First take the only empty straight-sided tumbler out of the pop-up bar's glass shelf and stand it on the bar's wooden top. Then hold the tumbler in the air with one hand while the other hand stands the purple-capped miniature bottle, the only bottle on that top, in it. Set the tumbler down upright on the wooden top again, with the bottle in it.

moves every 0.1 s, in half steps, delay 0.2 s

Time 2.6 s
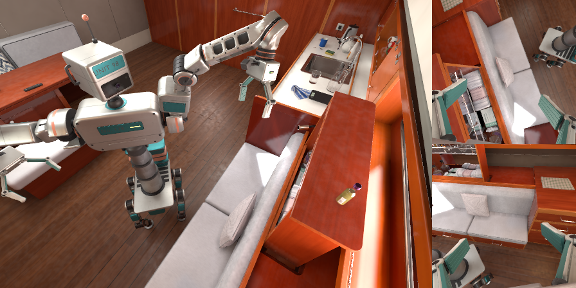C549 R333675346573563473476487404144e222673403 L538617397491596475455518587144e473597428

hold
L506506506504506499500
L516514515509516497500
L527524527517528493500
L536530534520536489500
L538534539524540489500
L542536540524542489500
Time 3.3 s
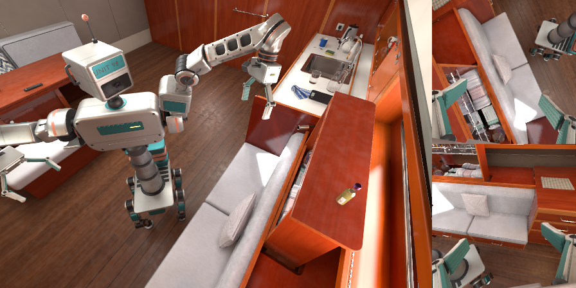C549 R333675346573563473476487404144e222673403 L541619400491598482465514593144e475597429

L545540543526542489500
L549542546526542489500e512508493
L552544549526542489500e507506492
L554544550526540489500e504504493
L556542550526540489500
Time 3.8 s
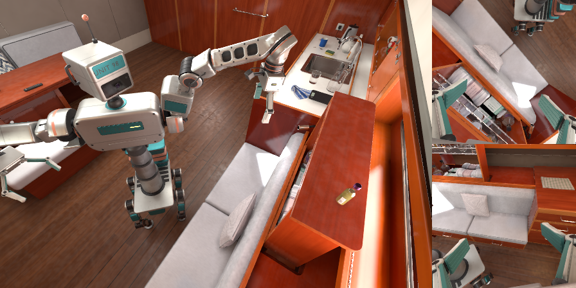C549 R333675346573563473476487404144e222674403 L550628409497600502496498600144e479599428

L558542551527540487500
L558542551527542487500
L558542551527540487500
L558540549527540487500e493500496
L560538550529540488500e494498500
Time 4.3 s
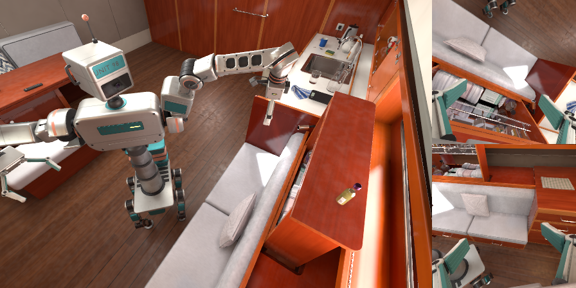C549 R333675346573563473476487404144e222673403 L562637420508598521525478594144e479599426

L561538548529540488500
L561536548529540488500
L561534546529540488500e493496502
L562534544529538488500e495492511
L561532546529538488500e495492515
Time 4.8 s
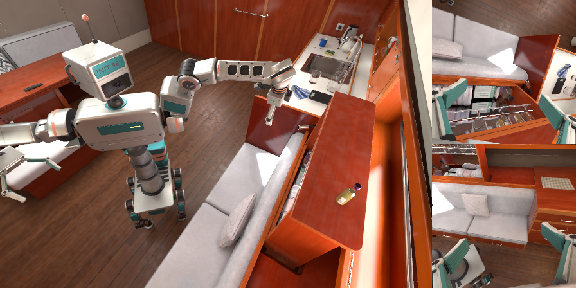C549 R333675346573563473476487404144e222674403 L575645431524590535548457577144e478599425

L561532546529538488497e495494511
L560530543531538488500e496496507
L559530541531538487494
L559530539531538487500
L561530541531538487500e497508482
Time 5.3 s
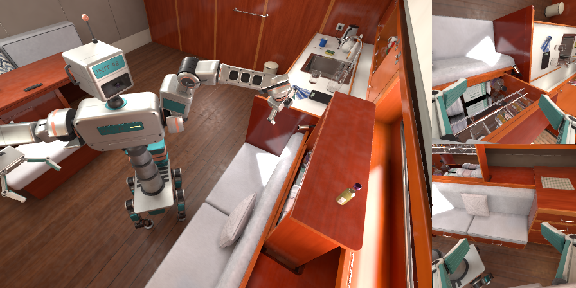C549 R333675346573563473476487404144e222674403 L589652440543579544562439549139e478598427

L559528541531536487497e501512475
L559528539533536487495
L556526536533536487500
L556526536533536487497
L553526533534536485500
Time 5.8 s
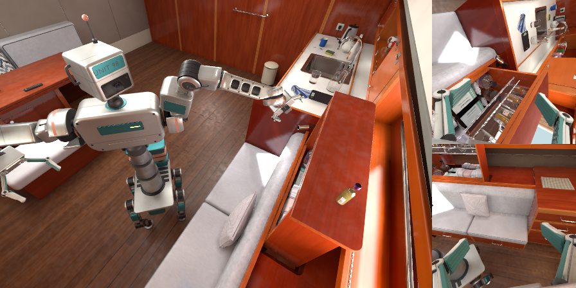C549 R333675346573563473476487404144e222674403 L601659448562563547565425516133e478600424

L550526528534534485497
L546526520534534485500
L541526517534534485497
L536526511533534487500
L531526507533534487497
